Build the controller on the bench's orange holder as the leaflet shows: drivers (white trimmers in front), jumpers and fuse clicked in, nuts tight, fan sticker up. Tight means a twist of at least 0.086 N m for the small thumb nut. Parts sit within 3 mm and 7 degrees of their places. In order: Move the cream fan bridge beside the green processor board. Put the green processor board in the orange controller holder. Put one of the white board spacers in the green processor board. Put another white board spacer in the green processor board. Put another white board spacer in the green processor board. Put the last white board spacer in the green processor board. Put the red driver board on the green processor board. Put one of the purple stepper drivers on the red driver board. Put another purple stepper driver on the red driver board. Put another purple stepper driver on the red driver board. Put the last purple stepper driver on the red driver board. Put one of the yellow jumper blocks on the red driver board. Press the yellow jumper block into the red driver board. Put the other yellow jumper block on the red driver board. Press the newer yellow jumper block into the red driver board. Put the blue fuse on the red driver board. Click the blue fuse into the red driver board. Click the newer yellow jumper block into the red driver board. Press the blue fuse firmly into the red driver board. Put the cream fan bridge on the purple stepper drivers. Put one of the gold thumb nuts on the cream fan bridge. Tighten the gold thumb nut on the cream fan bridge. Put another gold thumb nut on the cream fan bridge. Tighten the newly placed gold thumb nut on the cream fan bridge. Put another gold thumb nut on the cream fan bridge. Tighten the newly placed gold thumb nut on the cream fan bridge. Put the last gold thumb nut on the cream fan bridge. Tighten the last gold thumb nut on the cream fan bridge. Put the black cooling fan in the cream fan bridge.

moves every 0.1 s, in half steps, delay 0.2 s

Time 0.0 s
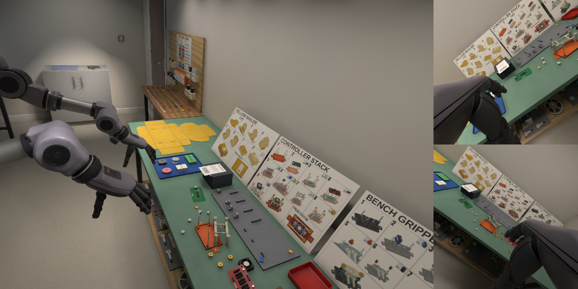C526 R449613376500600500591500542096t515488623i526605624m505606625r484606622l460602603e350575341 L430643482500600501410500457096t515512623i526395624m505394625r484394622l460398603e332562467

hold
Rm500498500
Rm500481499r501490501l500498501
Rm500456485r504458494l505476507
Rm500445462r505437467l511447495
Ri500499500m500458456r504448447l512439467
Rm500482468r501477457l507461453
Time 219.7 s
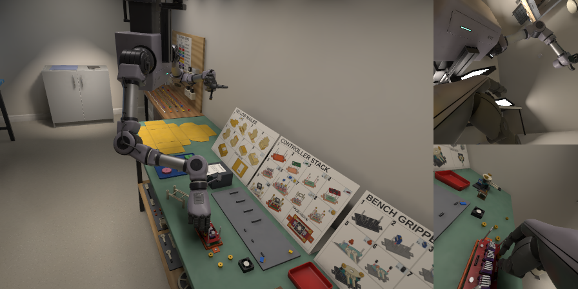C526 R501668419503600493515493401000t515535624i521558625m505543574r489540566l473538559e420620480 L510579596564482425575539554096t515512623i526395624m505394625r484394622l460398603e443601705

R499496504
R498490500
R495482491
R492478485i500499500
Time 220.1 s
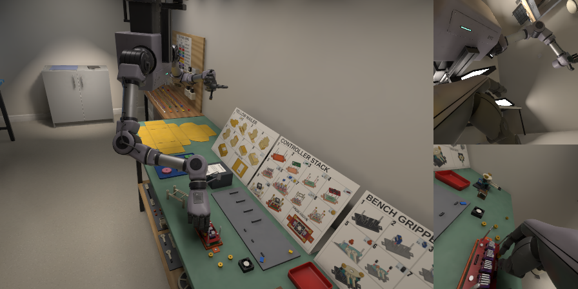C526 R501668419503600494514494401000t515535624i521558626m505543574r489540566l473538559e420620479 L510579596564482425575539554096t515512623i526395624m505394625r484394622l460398603e443601705

R493484489
hold
hold
hold
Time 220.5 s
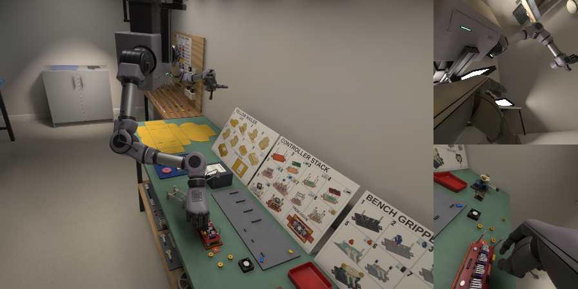C526 R500664417502600494514494401000t515535624i521558626m505543574r489540566l473538559e418618476 L510579596564482425575539554096t515512623i526395624m505394625r484394622l460398603e443601705

R505506505
R510512513
R508516513
R505514507
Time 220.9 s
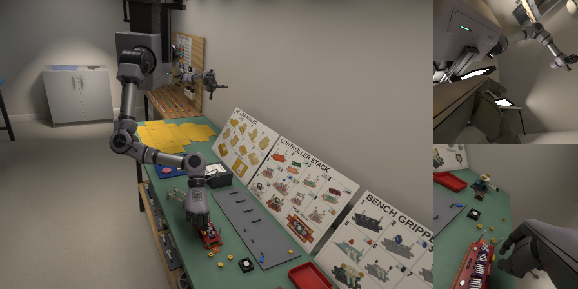C526 R500665418502600495514494401000t515535624i521558626m505543574r489540566l473538559e418618476 L510579596564482425575539554096t515512623i526395624m505394625r484394622l460398603e443601705

R502512502
R502510502
R500508502
R498510502
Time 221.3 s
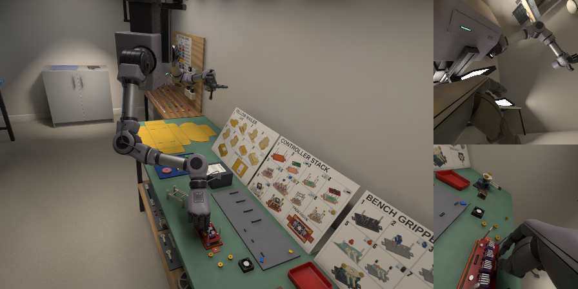C526 R501668420502600495514494401000t515535624i521558626m505543574r489540566l473538559e420620479 L510579596564482425575539554096t515512623i526395624m505394625r484394622l460398603e443601705

R499516504500502500500
R499520508i500501500
R499522510i500502500
R499522512
